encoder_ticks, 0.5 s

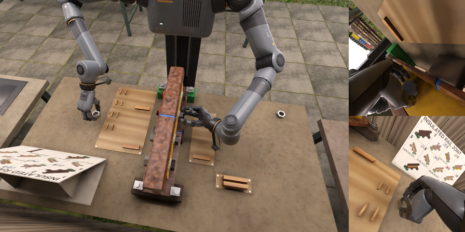R joints -14 81 -30 123 13 -42 76, 448 -365 53, 1 0 -100, 99 -15 1, 30, tips 17 24 123, 26 70 124, 6 70 124, -14 43 56. L joints 25 44 -35 89 126 -92 157, 431 64 113, 0 -100 0, 92 0 40, 47, tips 17 -15 123, 26 -79 125, 6 -79 124, -13 -40 67. Torso joints 696. Base. Camera 840 87 795, -51 -8 -86, -15 99 0
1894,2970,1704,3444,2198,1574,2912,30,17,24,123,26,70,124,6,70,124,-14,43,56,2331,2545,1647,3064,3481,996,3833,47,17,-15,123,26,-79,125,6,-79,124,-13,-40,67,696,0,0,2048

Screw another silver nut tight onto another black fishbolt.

1906,2991,1726,3434,2328,1759,2907,15,20,54,112,25,53,119,6,54,118,-13,43,56,2331,2545,1648,3065,3482,996,3834,34,17,-18,123,26,-69,125,6,-70,124,-13,-40,67,696,0,0,2048
